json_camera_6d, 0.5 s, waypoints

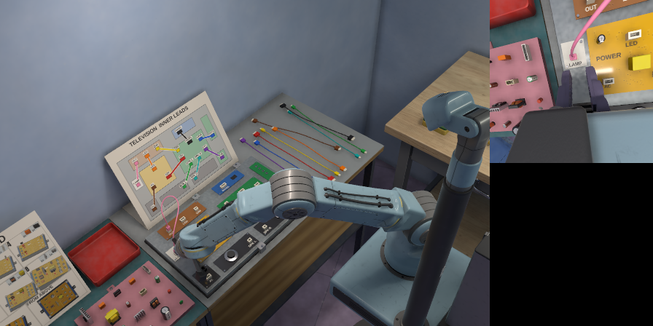R -193 261 1540, -36 29 89, 70 -54 46, 20. Base. Camera 1343, -7 -70 -71
{"arm": {"position": [-0.193, 0.261, 1.540], "rotation": [-0.618, -0.786, 0.008, 0.698, -0.545, 0.464], "gripper": 0.020}, "base": [0.000, 0.000, 0.000]}

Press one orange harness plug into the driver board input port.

{"arm": {"position": [-0.107, 0.205, 1.545], "rotation": [-0.698, -0.658, 0.283, 0.700, -0.543, 0.463], "gripper": 0.024}, "base": [0.000, 0.000, 0.000]}
